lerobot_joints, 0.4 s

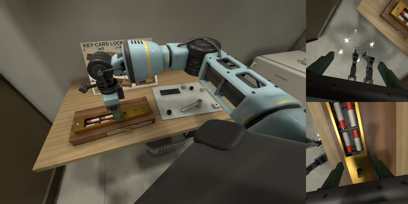R joints 129 31 -96 94 -84 87 -7, 542 -142 89, 0 0 -100, 93 -36 0, 70. L joints 153 39 -88 113 -58 100 -103, 404 154 283, 0 0 -100, 0 -100 0, 110. Torso joints 343. Base. Head -40 43. Camera 198 -54 449, 55 -47 -69, -65 -76 0
{"right_j1.pos": 128.9, "right_j2.pos": 31.5, "right_j3.pos": -96.5, "right_j4.pos": 94.3, "right_j5.pos": -84.0, "right_j6.pos": 86.9, "right_j7.pos": -6.5, "right_grip.pos": 63, "left_j1.pos": 153.1, "left_j2.pos": 39.3, "left_j3.pos": -87.9, "left_j4.pos": 112.6, "left_j5.pos": -58.5, "left_j6.pos": 100.3, "left_j7.pos": -103.3, "left_grip.pos": 100, "t1.pos": 343.3, "forward.pos": 0.0, "left.pos": 0.0, "turn_left.pos": 0.0, "pan.pos": -40.5, "tilt.pos": 43.3}

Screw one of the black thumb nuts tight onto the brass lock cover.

{"right_j1.pos": 135.4, "right_j2.pos": 39.9, "right_j3.pos": -92.3, "right_j4.pos": 100.5, "right_j5.pos": -78.5, "right_j6.pos": 94.4, "right_j7.pos": -13.1, "right_grip.pos": 38, "left_j1.pos": 153.0, "left_j2.pos": 39.3, "left_j3.pos": -87.9, "left_j4.pos": 112.6, "left_j5.pos": -58.5, "left_j6.pos": 100.3, "left_j7.pos": -103.3, "left_grip.pos": 100, "t1.pos": 343.7, "forward.pos": 0.0, "left.pos": -0.1, "turn_left.pos": 0.0, "pan.pos": -40.4, "tilt.pos": 43.3}
